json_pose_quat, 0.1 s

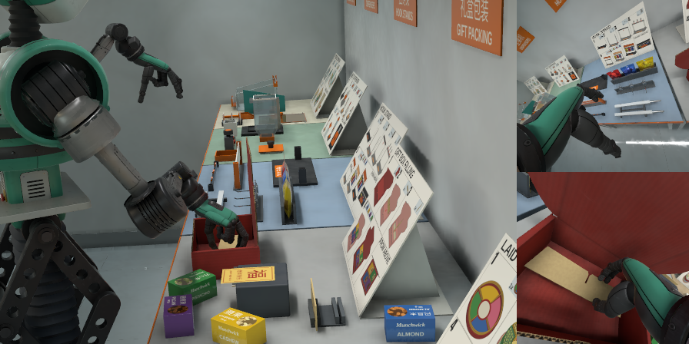R 412 31 41, 0 0 -100, 87 -50 0, 38, tips 15 23 124, 24 74 126, 6 77 125, -10 42 57, -22 41 52. L 417 478 368, -1 -1 -100, -100 0 1, 96, tips 15 12 123, 24 -105 124, 6 -106 125, -10 -40 71, -21 -38 69. Base. Camera -198 -1546 697, 40 88 -26, 90 -43 -6
{"right": {"position": [0.412, 0.031, 0.041], "rotation": [0.002, 0.865, 0.502, 0.000], "gripper": 0.038, "thumb": [0.015, 0.023, 0.124], "index": [0.024, 0.074, 0.126], "middle": [0.006, 0.077, 0.125], "ring": [-0.010, 0.042, 0.057], "little": [-0.022, 0.041, 0.052]}, "left": {"position": [0.417, 0.478, 0.368], "rotation": [0.004, 0.707, -0.707, -0.001], "gripper": 0.096, "thumb": [0.015, 0.012, 0.123], "index": [0.024, -0.105, 0.124], "middle": [0.006, -0.106, 0.125], "ring": [-0.010, -0.040, 0.071], "little": [-0.021, -0.038, 0.069]}, "base": [0.000, 0.000, 0.000]}

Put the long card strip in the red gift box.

{"right": {"gripper": 0.023, "thumb": [0.016, 0.026, 0.123], "index": [0.023, 0.071, 0.125], "little": [-0.021, 0.041, 0.053]}, "left": {"position": [0.418, 0.478, 0.368], "index": [0.024, -0.106, 0.124], "middle": [0.005, -0.106, 0.125], "ring": [-0.010, -0.040, 0.067], "little": [-0.021, -0.039, 0.061]}}
